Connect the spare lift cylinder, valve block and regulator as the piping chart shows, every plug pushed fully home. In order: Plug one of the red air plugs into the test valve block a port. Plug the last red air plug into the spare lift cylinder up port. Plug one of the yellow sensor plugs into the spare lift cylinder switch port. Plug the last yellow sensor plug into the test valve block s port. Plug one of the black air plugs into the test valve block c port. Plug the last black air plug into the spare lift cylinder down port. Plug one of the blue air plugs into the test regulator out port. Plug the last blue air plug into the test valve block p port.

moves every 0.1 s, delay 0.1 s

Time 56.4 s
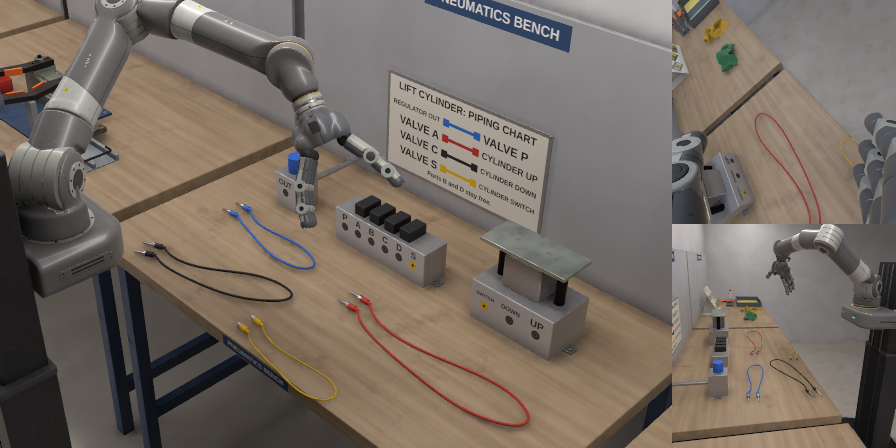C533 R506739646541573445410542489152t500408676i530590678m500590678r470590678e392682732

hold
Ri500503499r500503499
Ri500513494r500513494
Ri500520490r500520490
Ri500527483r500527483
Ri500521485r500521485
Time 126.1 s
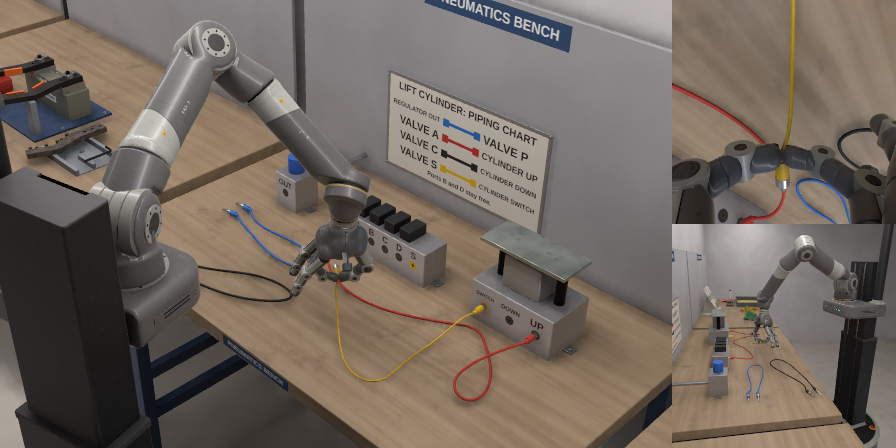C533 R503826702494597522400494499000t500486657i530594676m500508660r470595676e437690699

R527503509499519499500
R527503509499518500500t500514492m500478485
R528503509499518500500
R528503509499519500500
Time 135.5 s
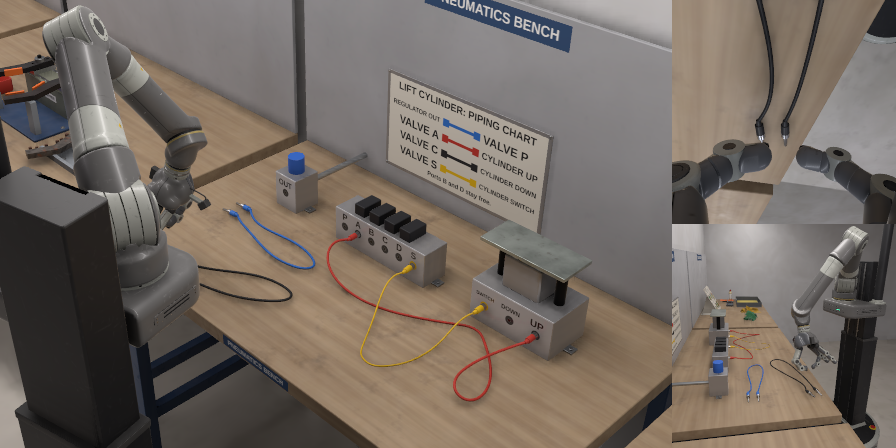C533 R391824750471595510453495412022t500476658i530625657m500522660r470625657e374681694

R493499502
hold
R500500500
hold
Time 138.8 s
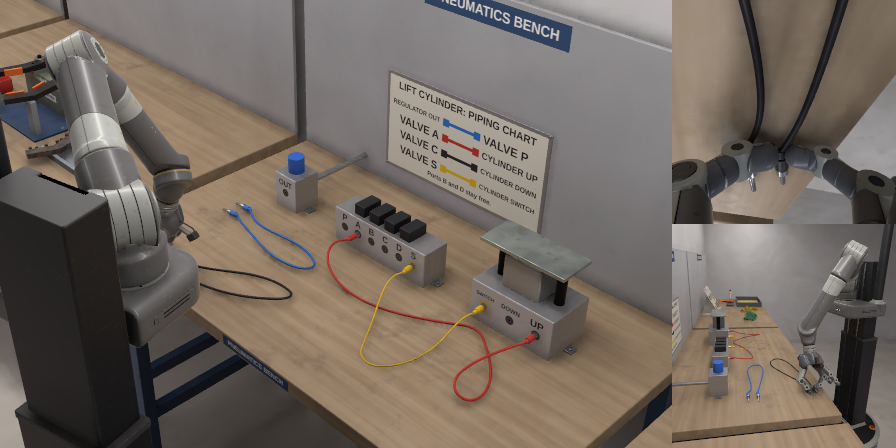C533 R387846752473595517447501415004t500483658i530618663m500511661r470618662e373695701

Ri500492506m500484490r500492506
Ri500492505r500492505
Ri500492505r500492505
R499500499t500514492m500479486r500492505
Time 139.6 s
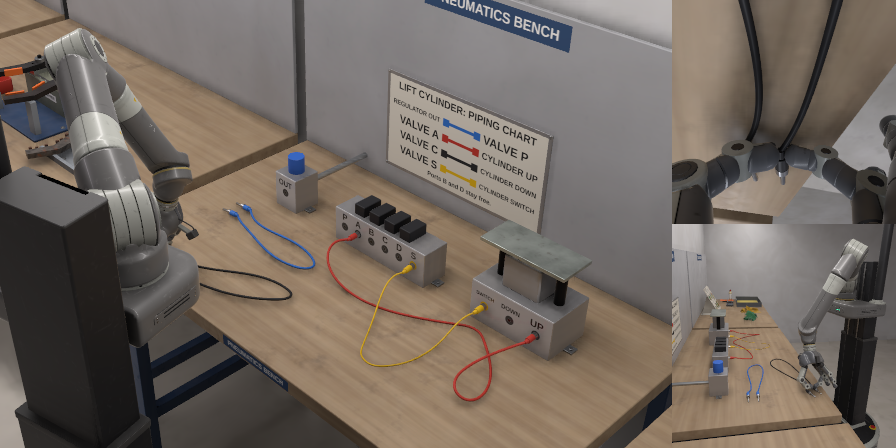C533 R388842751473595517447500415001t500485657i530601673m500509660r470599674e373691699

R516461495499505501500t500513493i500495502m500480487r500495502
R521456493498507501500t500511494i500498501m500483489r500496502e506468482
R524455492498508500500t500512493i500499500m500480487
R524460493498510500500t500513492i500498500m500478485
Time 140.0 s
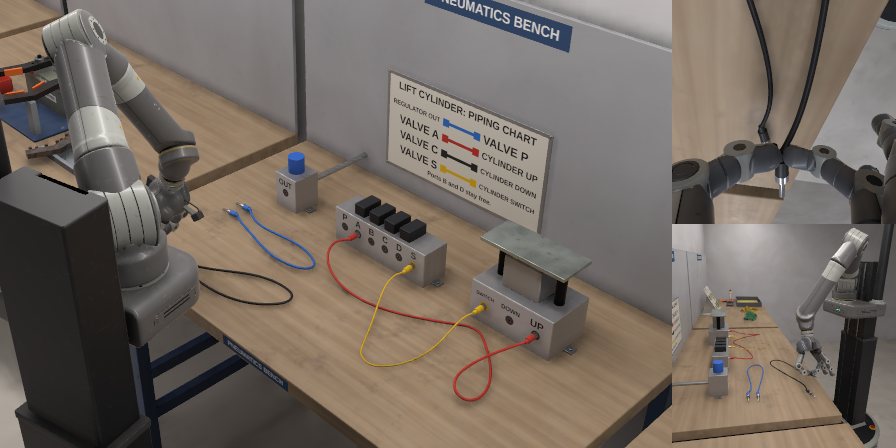C533 R395825749474595518439499421001t500485658i530597676m500509660r470594676e376677691

R526467494497512501500t500514492i500498500m500477485
R528477496497514502500i500499500
R529487497497516502500r500500499
R529493497496518501500
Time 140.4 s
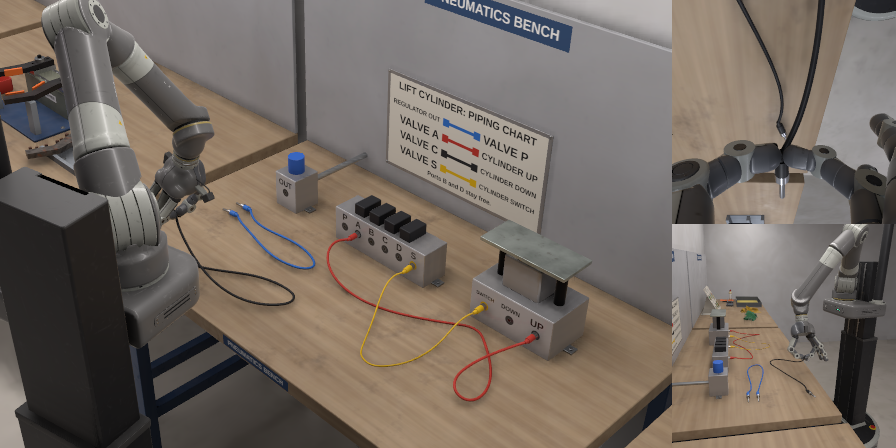C533 R407812747476595520425495434001t500485658i530594676m500509661r470594677e381670687

R528495497496518502500
R529495497497518502500
R529495497497518502500
R529495498497518501500
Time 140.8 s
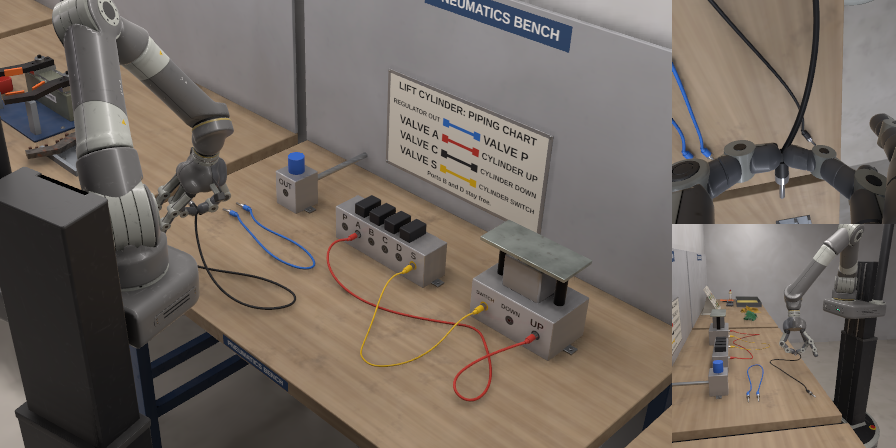C533 R420810745479595521410489458001t500485658i530594676m500509661r470594676e386669688

R529496498497518501500
R529496497497518502500e508502505
R530497497497518502500
R532499497498518502500
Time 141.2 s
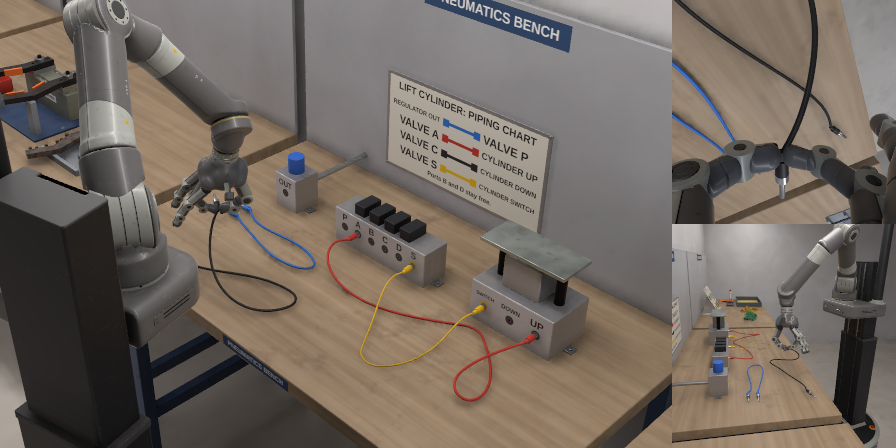C533 R433808744482596522402485485001t500485658i530594676m500509661r470594676e390669690

R535501497498518503500
R538502496499518503500
R539504496499518503500
R539505496499518503500
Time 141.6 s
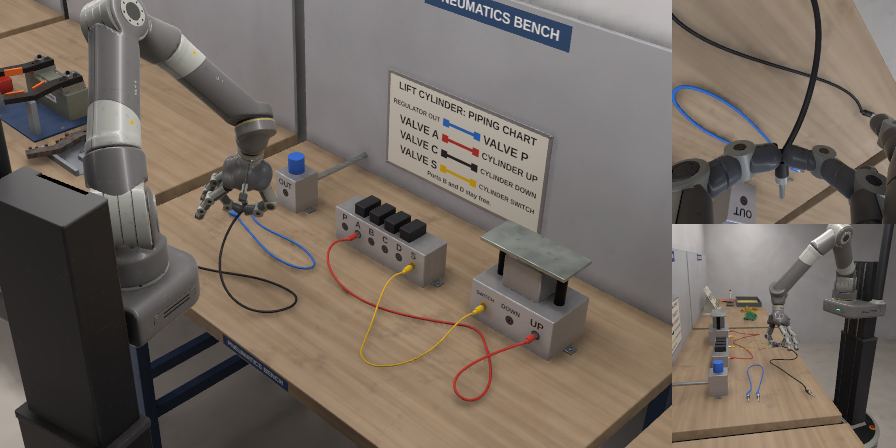C533 R449808743484596524403481513001t500485658i530594676m500509661r470594676e400672693

R539505496499518503500
R539505494499518503500
R539504492500517503500e522511507
R539505486500516502500e523510505
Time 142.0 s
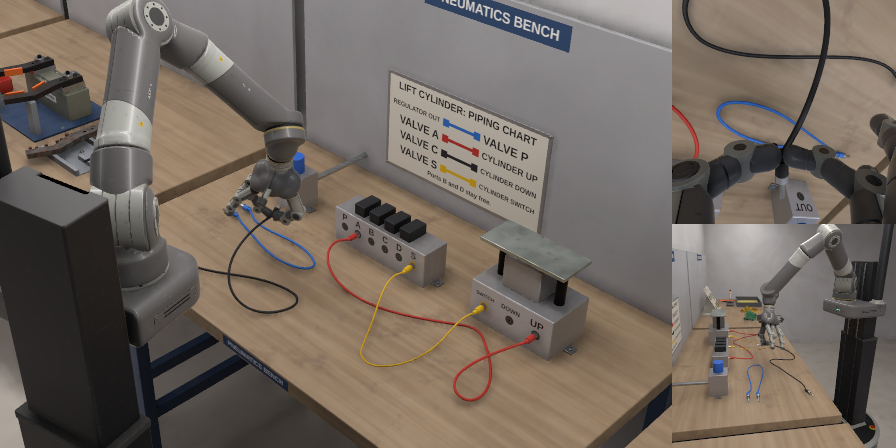C533 R466811740486595527411476540001t500485658i530594676m500509661r470594676e410676697

R539506478500514502500e526507502
R539506470500512502500
R540507465500511502500
R538508466500510502500t500513492m500479486r500500501
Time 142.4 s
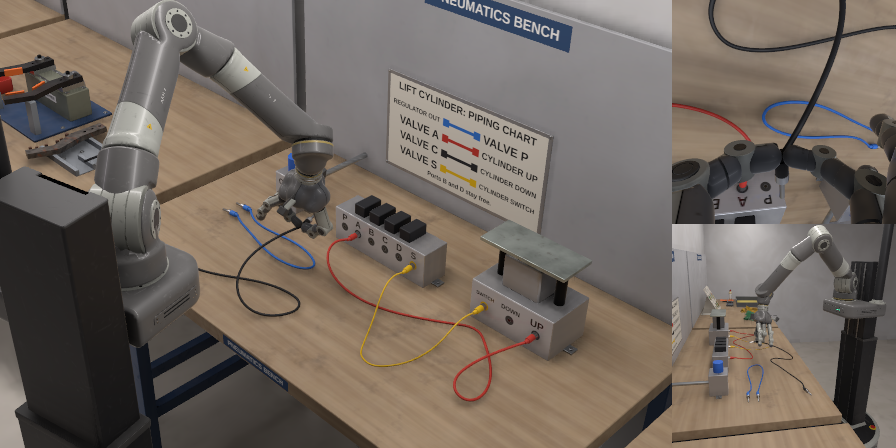C533 R483813730489595529423473557001t500485658i530594676m500509661r470594676e423679697

R535509471501510502500t500510495i500498501m500484490r500498501
R532511481500509501500t500507496m500488493
R527515493500507501500i500499501r500499500
R522519504500506501500t500508496m500487492r500501500
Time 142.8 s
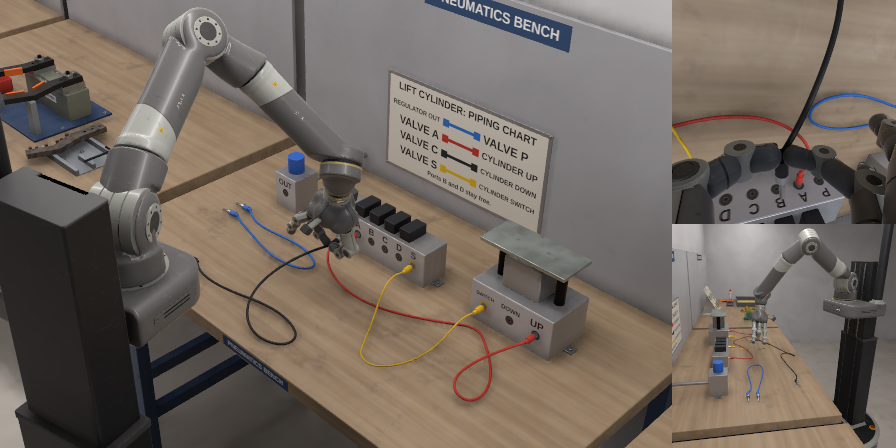C533 R497817719490594531431471567001t500485658i530593677m500509661r470592677e433682696

R519521512500505500500t500507496i500501500m500488493
R518521516500504500500t500509495m500486491r500502500e512525508
R517521518501504500500t500510495m500484490e512525507
R517521517501504500500t500511494m500481488e513524505
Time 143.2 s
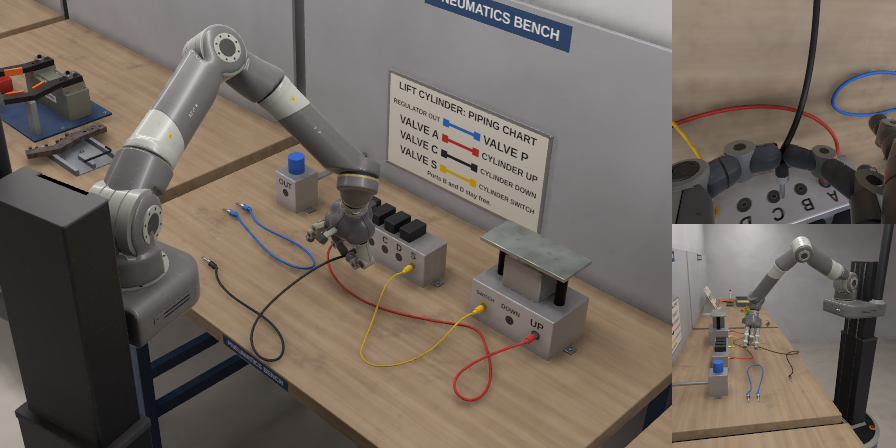C533 R506826723491594532437470572001t500485658i530594677m500510661r470594677e441692698

R516519515500504500500t500513493m500479487e512522504
R512515512500503500500t500514492m500478485e509518503
R508510508501502500500t500514491m500477484e507512501
R505505504t500513492m500478485
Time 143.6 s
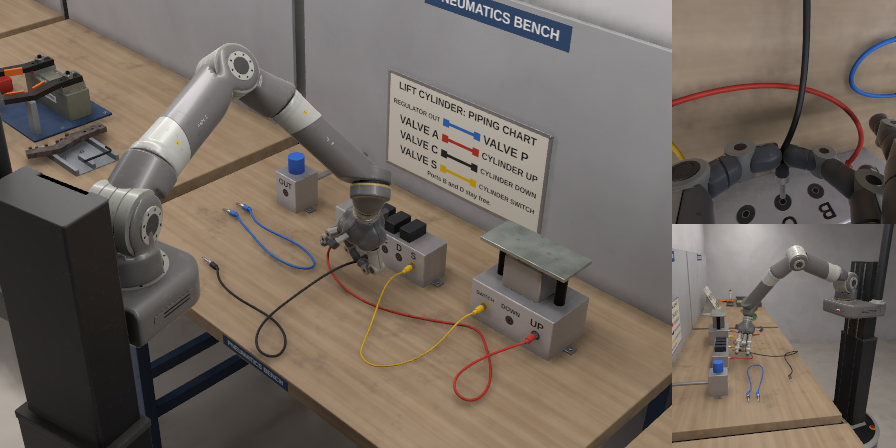C533 R514835731492594533442469575001t500486658i530594677m500509661r470595677e447703700

Rt500510495i500498500m500483490r500498500
R500500501t500507496i500498501m500488493
hold
R500500500500501500500i500501500r500501500
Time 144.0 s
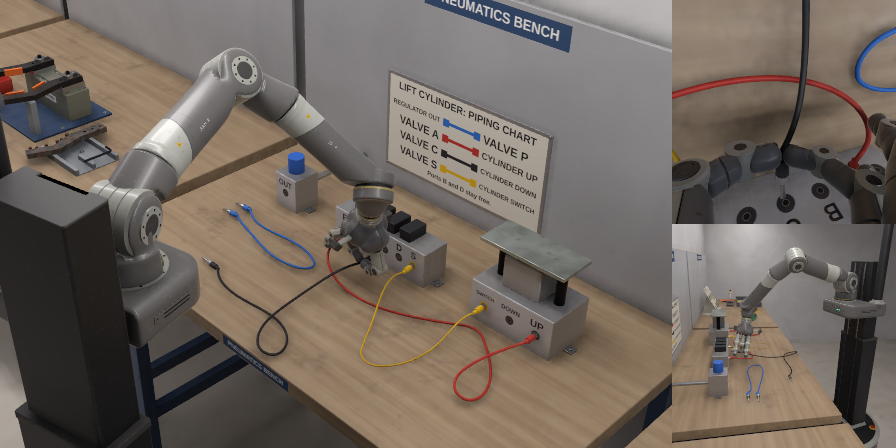C533 R514836731492594533442469575001t500485658i530593677m500510661r470593677e447704700

Ri500501499
hold
R502499501500499499500
R504499504500497499500
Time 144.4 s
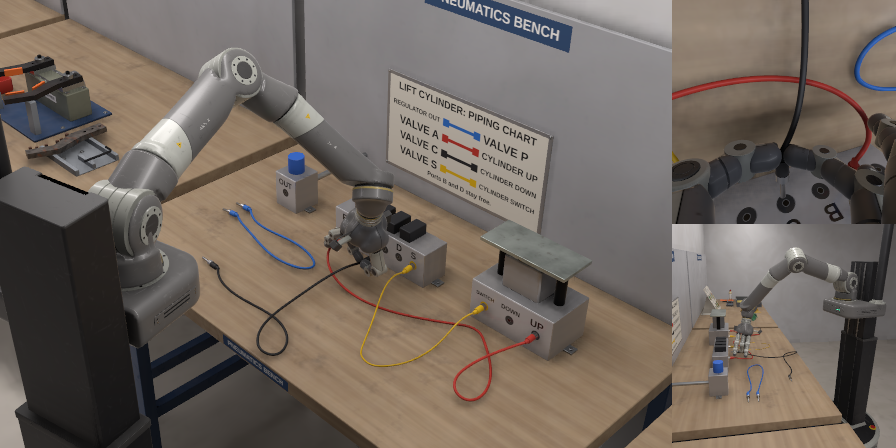C533 R514836731493594533443469576001t500485658i530593677m500510661r470594677e447704700

R505499505500496499500
R506500504
R505499504501499500500
R504497503501498500500
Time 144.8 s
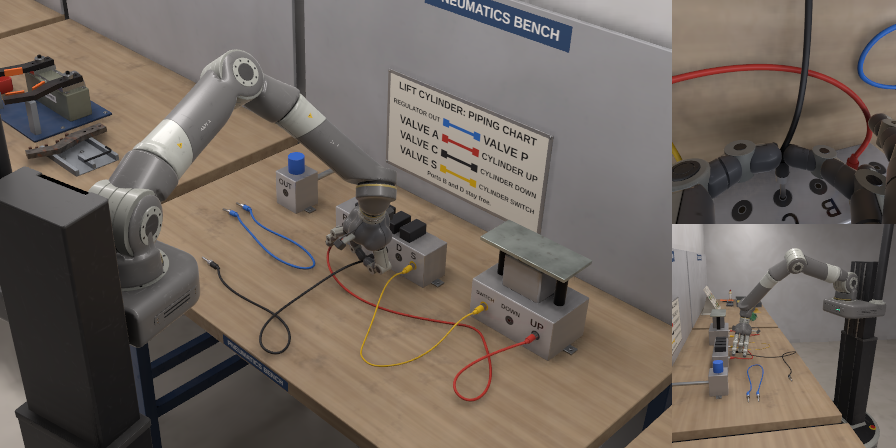C533 R516836733493594533439470573001t500485658i530593676m500510661r470594677e448705700

R505496503501495499500
R506497505502492498500
R505499505503490498500
R505499506503490497500t500509495i500501500m500485491r500501499
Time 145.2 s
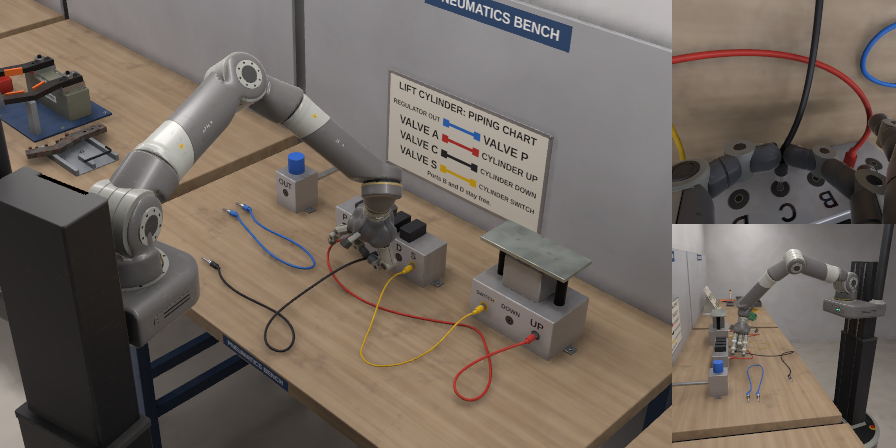C533 R519835735491594534432469567002t500485658i530594676m500510661r470594677e451706699

R506498508502492497500t500511494m500483489
R507497510502495498500t500512493m500481488
R507497511t500513492m500479486
R508497511t500515491m500477484
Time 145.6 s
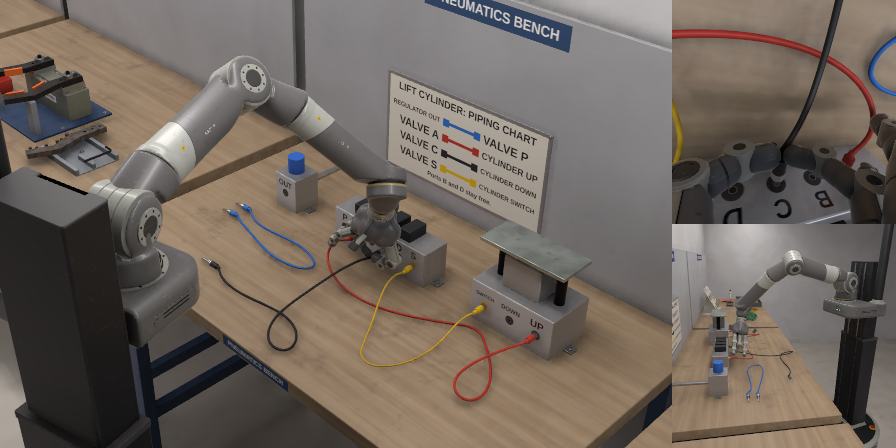C533 R520835736490593535425469559002t500485659i530595676m500510661r470595676e452708699

R509496512t500515490m500476483
R511496514
R510496514
R508495512
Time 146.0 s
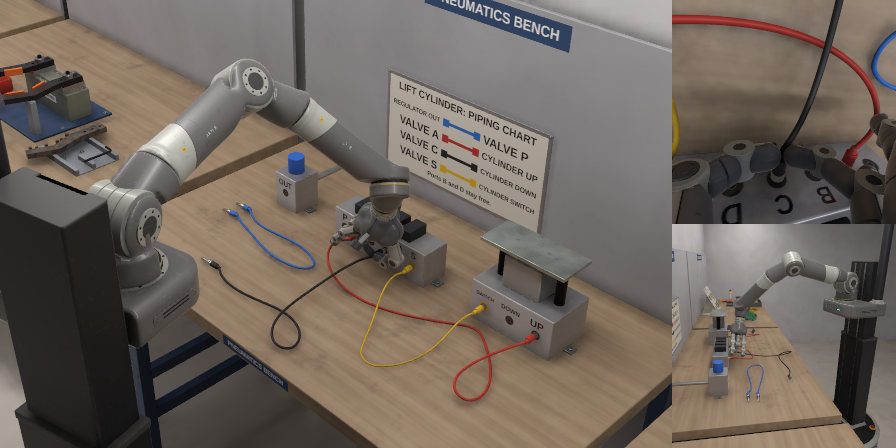C533 R522835738490593535426469560001t500485659i530595676m500510661r470595676e454710698

R505495508
R501496504
R499496501
R497497499
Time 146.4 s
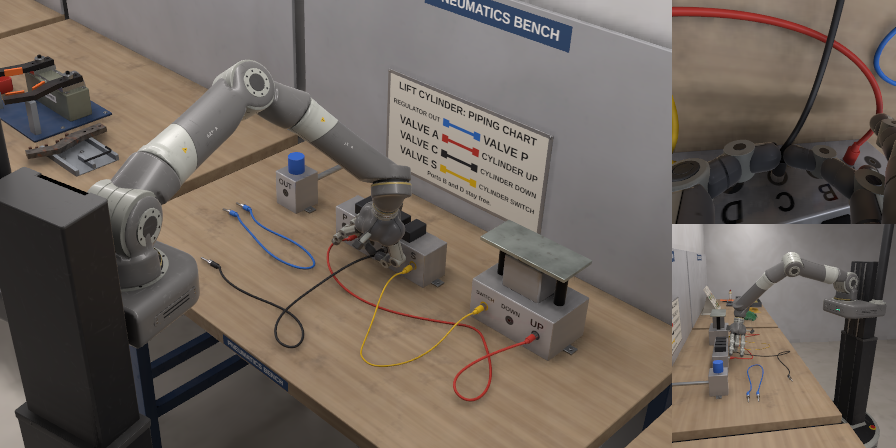C533 R522835738490593536426469560001t500485659i530595676m500509661r470595676e453709698

R497497499
hold
hold
hold
